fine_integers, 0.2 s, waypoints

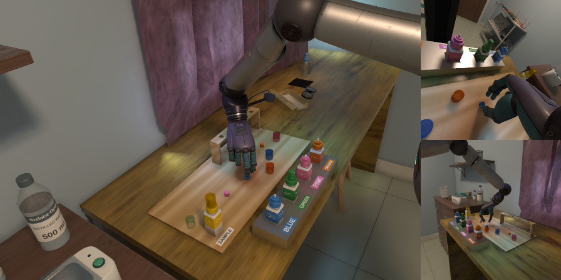R 553 8 57, 0 0 -100, -66 75 0, 21, tips 15 29 124, 24 65 125, 6 65 125, -10 40 66, -21 39 59. Base. Camera 157 647 635, 54 -65 -54, -81 -59 -9
55267,789,5681,11014,-29379,23,2126,1493,2877,12415,2355,6501,12537,588,6504,12526,-1003,4007,6631,-2142,3925,5917,0,0,0

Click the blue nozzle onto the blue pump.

55314,766,4478,11047,-29418,20,2246,1499,2775,12426,2354,6566,12538,590,6493,12528,-1023,4022,6624,-2116,3922,5917,43,23,-1
